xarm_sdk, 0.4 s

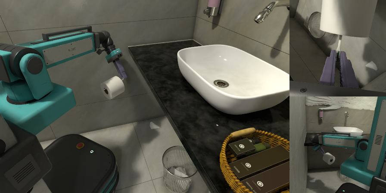R 556 -88 639, -13 -55 -83, 25 79 -56, 9. Camera -240 -675 1195, 71 39 -59, 48 -88 -1
arm.set_servo_cartesian([555.8, -88.2, 638.6, -145.9, 2.0, 164.0])
arm.set_gripper_position(63)

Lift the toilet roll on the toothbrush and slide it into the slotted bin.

arm.set_servo_cartesian([555.7, -87.9, 605.8, -145.9, 1.8, 164.0])
arm.set_gripper_position(0)
